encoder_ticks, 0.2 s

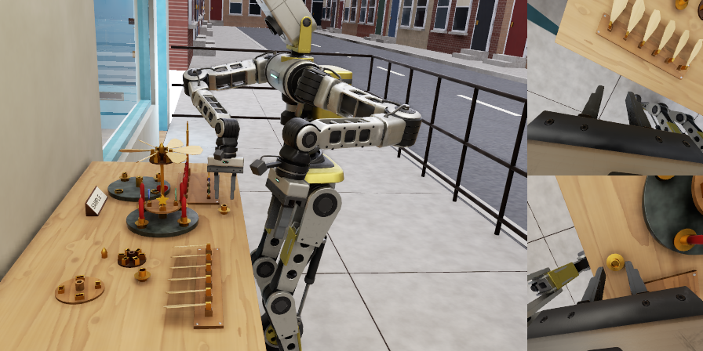R joints 81 -2 -113 104 -112 61 33, 277 108 60, 4 20 -98, 98 -18 1, 36. L joints 108 120 -106 104 -97 80 -8, 240 588 172, 21 2 -98, 12 -99 0, 40. Torso joints 464. Base. Camera 489 1485 610, -22 -92 -33, -97 22 5
2968,2028,766,3228,771,2741,2427,36,3276,3418,840,3232,945,2953,1952,40,464,0,0,2048

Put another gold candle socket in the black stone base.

2958,2025,757,3216,764,2732,2417,36,3276,3419,840,3232,945,2953,1952,40,464,0,0,2048
